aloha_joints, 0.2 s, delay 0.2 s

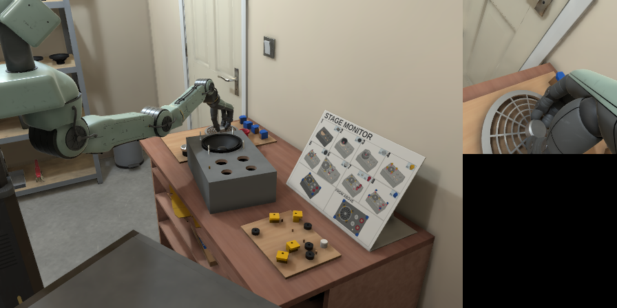R joints -29 69 33 -7 -65 12, 835 413 37, 1 0 -100, 95 31 1, 24, tips 20 37 148, 31 80 150, 8 80 149, -13 50 70. Torso joints 474. Base. Camera -69 -1046 747, 49 75 -45, 83 -56 -2
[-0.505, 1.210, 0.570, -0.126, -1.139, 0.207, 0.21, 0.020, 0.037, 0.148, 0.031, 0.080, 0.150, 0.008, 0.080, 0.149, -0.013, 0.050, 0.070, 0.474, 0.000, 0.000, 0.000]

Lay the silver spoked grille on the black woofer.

[-0.506, 1.221, 0.544, -0.131, -1.134, 0.208, 0.09, 0.021, 0.052, 0.143, 0.030, 0.073, 0.148, 0.008, 0.072, 0.147, -0.013, 0.051, 0.067, 0.479, 0.000, 0.000, 0.000]
